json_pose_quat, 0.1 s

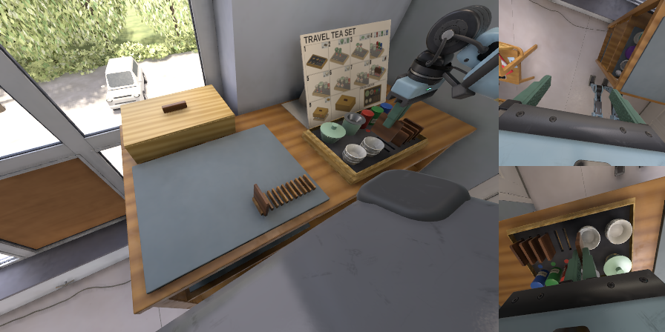R 354 -583 131, -1 0 -100, 6 100 0, 5. L 445 380 293, 0 0 -100, 0 -100 0, 110. Base. Head -30 51. Camera 195 -38 441, 55 -32 -78, -50 -87 0
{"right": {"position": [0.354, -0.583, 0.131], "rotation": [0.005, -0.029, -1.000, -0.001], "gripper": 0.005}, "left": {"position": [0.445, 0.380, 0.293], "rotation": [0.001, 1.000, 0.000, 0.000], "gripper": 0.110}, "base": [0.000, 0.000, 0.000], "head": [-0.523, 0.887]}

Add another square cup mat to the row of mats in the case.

{"right": {"position": [0.348, -0.629, 0.118], "rotation": [0.005, -0.029, -1.000, 0.002], "gripper": 0.000}}
